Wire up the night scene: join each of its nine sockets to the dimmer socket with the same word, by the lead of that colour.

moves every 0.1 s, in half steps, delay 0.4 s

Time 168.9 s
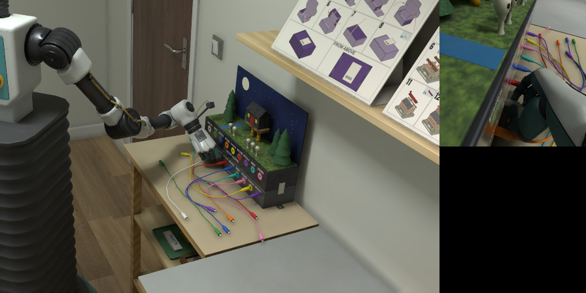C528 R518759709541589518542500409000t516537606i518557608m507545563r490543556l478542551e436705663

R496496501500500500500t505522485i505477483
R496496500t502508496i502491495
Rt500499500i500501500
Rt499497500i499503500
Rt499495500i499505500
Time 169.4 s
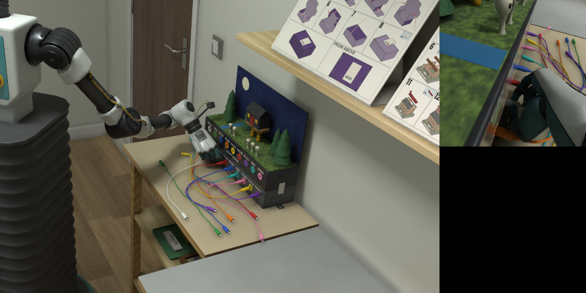C528 R518759709541589518542500409000t516537606i518557609m507545563r490543556l478542551e436705663

Rt500493501i499507499m500499505r500498504l500498504
Rt501494501m500499506r500499504l500499503
R496498501t502494501i500502500m500500506r500498507l501498505
R494494502t502495501m500500506l501500503
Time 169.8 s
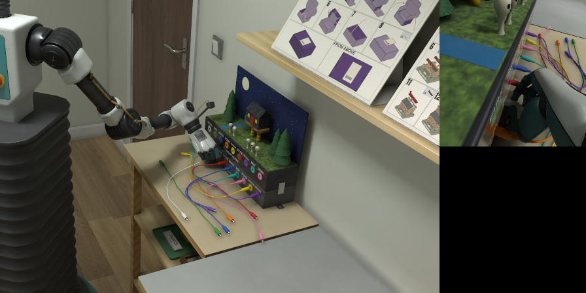C528 R518759708541589518542500409002t516535606i518558609m507545563r490543556l478542551e436705662

R483478500t502495501i500499500m500500505r500499505l500500503
R467458493t502492501i500501500r500500502l500500502
R434450478t501495501m500500502r500500502
R404452468t500501500l500500501
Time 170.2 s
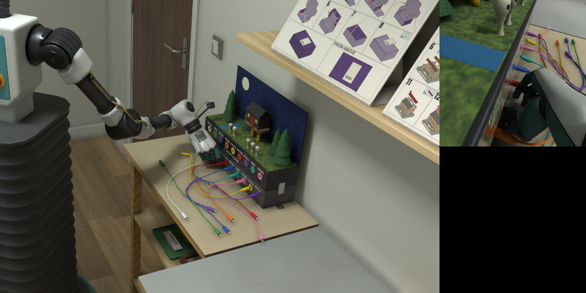C528 R518759708541590518542500409007t516532606i518564608m507544568r490541561l478540555e436705662

R395468466498482501500t499503500l500500501
R403484471498462501500
R422496475498442501500
R439498481500434500500
